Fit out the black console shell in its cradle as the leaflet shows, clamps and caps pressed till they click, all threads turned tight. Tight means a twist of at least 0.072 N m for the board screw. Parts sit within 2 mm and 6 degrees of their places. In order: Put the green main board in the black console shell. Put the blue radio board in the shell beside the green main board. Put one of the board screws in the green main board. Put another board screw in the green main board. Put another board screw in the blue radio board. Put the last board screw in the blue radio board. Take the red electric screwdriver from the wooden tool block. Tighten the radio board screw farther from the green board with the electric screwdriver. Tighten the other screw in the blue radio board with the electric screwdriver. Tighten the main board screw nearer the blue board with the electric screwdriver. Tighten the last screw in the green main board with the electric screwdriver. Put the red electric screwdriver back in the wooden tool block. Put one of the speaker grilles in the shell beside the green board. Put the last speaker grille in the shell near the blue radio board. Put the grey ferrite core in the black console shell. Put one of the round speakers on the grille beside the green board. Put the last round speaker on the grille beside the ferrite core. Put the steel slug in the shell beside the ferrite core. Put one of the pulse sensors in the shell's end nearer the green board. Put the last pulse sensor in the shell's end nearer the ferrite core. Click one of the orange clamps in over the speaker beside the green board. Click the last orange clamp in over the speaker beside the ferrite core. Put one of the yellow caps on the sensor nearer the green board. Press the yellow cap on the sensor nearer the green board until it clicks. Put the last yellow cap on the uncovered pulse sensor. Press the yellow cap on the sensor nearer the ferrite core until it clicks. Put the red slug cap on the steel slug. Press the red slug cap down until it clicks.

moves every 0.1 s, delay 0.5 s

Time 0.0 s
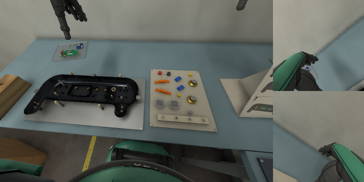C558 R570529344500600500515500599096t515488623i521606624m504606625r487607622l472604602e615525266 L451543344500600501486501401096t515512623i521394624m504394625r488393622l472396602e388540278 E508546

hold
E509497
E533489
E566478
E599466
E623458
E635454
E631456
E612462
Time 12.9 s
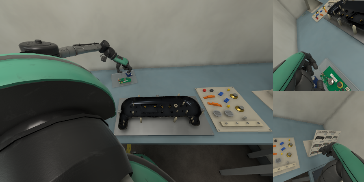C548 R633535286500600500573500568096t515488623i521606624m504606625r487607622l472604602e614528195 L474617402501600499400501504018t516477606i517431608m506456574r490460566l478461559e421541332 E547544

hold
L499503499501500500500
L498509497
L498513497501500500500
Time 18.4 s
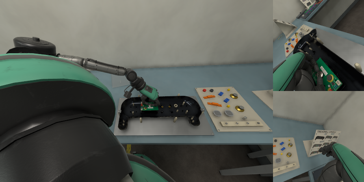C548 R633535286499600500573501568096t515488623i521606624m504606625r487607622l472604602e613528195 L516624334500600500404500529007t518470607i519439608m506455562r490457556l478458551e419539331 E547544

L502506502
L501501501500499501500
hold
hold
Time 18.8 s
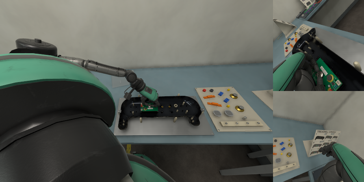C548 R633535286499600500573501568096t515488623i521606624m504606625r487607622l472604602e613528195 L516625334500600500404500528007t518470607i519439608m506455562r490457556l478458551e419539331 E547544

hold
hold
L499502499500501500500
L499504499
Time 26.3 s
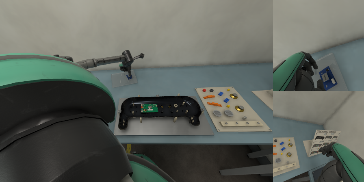C548 R633535286499600500573501568096t515488623i521606624m504606625r487607622l472604602e614528195 L480624413501600501540501408018t517476606i517430607m506456574r490460566l479460559e427555333 E547544

L500514501
L500514500499500500500
L500512499
hold
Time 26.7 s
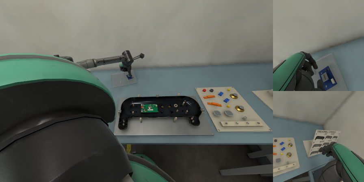C548 R633535286499600500573501568096t515488623i521606624m504606625r487607622l472604602e614528195 L480625413501600501540501408018t517476606i517430607m506456574r490460566l479460559e427555333 E547544

L500502500
hold
hold
L500499500
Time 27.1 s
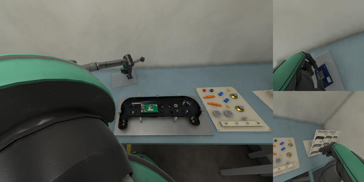C548 R633535286499600500573501568096t515488623i521606624m504606625r487607622l472604602e613528195 L480631413500600500540500408018t517476606i517430607m506456574r490460566l479460559e429559333 E547544

hold
L500499500
L500498500
hold
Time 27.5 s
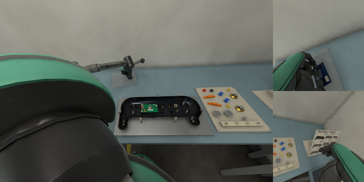C548 R633535286499600500573501568096t515488623i521606624m504606625r487607622l472604602e613528195 L480633413500600500540500408018t517476606i517430607m506456574r490460566l479460559e430560333 E547544

hold
L500500500
hold
Lt500495500i500505500
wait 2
Li501505500
hold
Lt500499500i500505500
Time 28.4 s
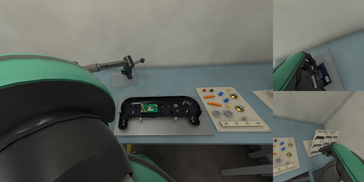C548 R633535286499600500573501568096t515488623i521606624m504606625r487607622l472604602e613528195 L480633413500600500540500408018t517476606i517430607m506456574r490460566l479460559e430560333 E547544

Li499500500
Lt500499499i500502499r500500499
Lt501496498i501505497m500500497r500500497l500500498
Lt501494497i501507496
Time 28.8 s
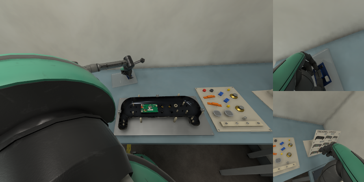C548 R633535286499600500573501568096t515488623i521606624m504606625r487607622l472604602e613528195 L480633413500600500540500408010t517471606i518436608m506456574r490460566l479460559e430560333 E547544

Li501507497m500500497r500500497l501500497
Lt501493498i502509497m500500497r500500497
L500499500m500500497r500500497l501499498
L500497500t500493497m500500497r500500497l500500498
L500495500m500500497r500500497l500500498
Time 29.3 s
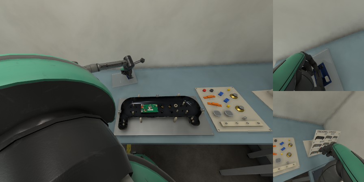C548 R633535286499600500573501568096t515488623i521606624m504606625r487607622l472604602e613528195 L480633413500600500540500408009t517471606i518437607m506456573r490460565l479460559e430560333 E547544

L500493500
L500485500m500500497r500499497l500499498
L500472500
L503461498500502500500
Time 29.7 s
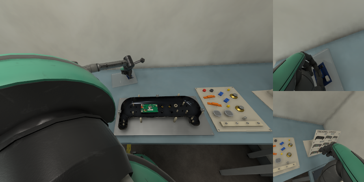C548 R633535286499600500573501568096t515488623i521606624m504606625r487607622l472604602e613528195 L480632413500600500540500408008t518470607i519438608m506456568r490460561l479460555e430560333 E547544

L508456495500507500500i501509495m500499498r499499499l500499498
L513463492500512500500
L517477489500516500500
L520489487499518500500r500498499
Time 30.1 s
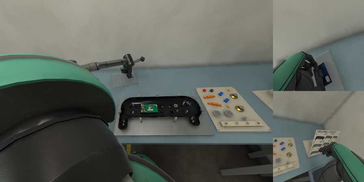C548 R633535286499600500573501568096t515488623i521606624m504606625r487607622l472604602e613528195 L480627413500600500540500408008t518470607i519438609m506456565r491460558l479460553e428556333 E547544

L521495487499518500500
L520498488500518500500
L520500487500519499500
L521500486499519499500
